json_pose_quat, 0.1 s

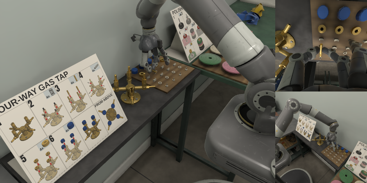R 595 -188 79, -12 2 -99, -1 -100 -2, 4, tips 0 -16 175, 30 97 176, 0 12 176, -30 95 176. Base. Camera 8 666 727, 49 -62 -61, -79 -62 0
{"arm": {"position": [0.595, -0.188, 0.079], "rotation": [0.010, -0.998, 0.003, 0.060], "gripper": 0.004, "thumb": [0.000, -0.016, 0.175], "index": [0.030, 0.097, 0.176], "middle": [0.000, 0.012, 0.176], "ring": [-0.030, 0.095, 0.176]}, "base": [0.000, 0.000, 0.000]}

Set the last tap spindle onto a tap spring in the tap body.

{"arm": {"position": [0.594, -0.187, 0.084], "rotation": [0.012, -0.999, 0.012, 0.050], "gripper": 0.000, "thumb": [0.000, -0.005, 0.170], "index": [0.030, 0.096, 0.176], "middle": [0.000, -0.003, 0.170], "ring": [-0.030, 0.095, 0.177]}, "base": [0.000, 0.000, -0.001]}
